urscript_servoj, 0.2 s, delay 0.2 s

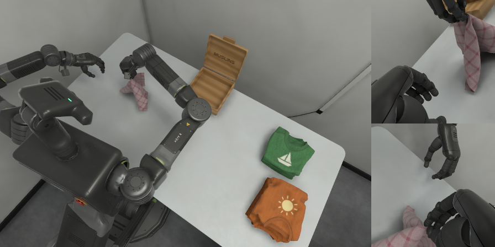R joints 93 12 -75 85 92 -67 -16, 484 107 178, 0 -1 -100, 7 100 -1, 0, tips 15 46 121, 23 55 125, 4 54 125, -13 49 122, -27 51 109. L joints 55 85 -49 120 90 -44 -2, 453 303 131, 7 -13 -99, -82 55 -14, 35, tips 15 -22 124, 21 -72 126, 4 -72 126, -13 -73 122, -27 -74 110. Torso joints 187. Base. Camera 26 -410 1072, 36 19 -91, 44 -90 -1
servoj([1.6250, 0.2102, -1.3150, 1.4854, 1.6110, -1.1733, -0.2725]) # right
rq_move(255) # right
set_thumb([0.015, 0.046, 0.121]) # right
set_index([0.023, 0.055, 0.125]) # right
set_middle([0.004, 0.054, 0.125]) # right
set_ring([-0.013, 0.049, 0.122]) # right
set_little([-0.027, 0.051, 0.109]) # right
servoj([0.9579, 1.4791, -0.8576, 2.0874, 1.5751, -0.7720, -0.0279]) # left
rq_move(162) # left
set_thumb([0.015, -0.022, 0.124]) # left
set_index([0.021, -0.072, 0.126]) # left
set_middle([0.004, -0.072, 0.126]) # left
set_ring([-0.013, -0.073, 0.122]) # left
set_little([-0.027, -0.074, 0.110]) # left
set_torso([0.187])
set_base([0.000, 0.000, 0.0000])

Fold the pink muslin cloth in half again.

servoj([1.6166, 0.1969, -1.3138, 1.4134, 1.6046, -1.1692, -0.3021]) # right
set_thumb([0.019, 0.068, 0.109]) # right
set_index([0.020, 0.039, 0.118]) # right
set_middle([0.005, 0.046, 0.121]) # right
servoj([0.9579, 1.4782, -0.8577, 2.0867, 1.5750, -0.7725, -0.0281]) # left
set_index([0.021, -0.071, 0.125]) # left
set_middle([0.004, -0.072, 0.125]) # left
set_ring([-0.013, -0.072, 0.122]) # left
set_little([-0.027, -0.073, 0.110]) # left
set_base([0.000, 0.000, 0.0002])
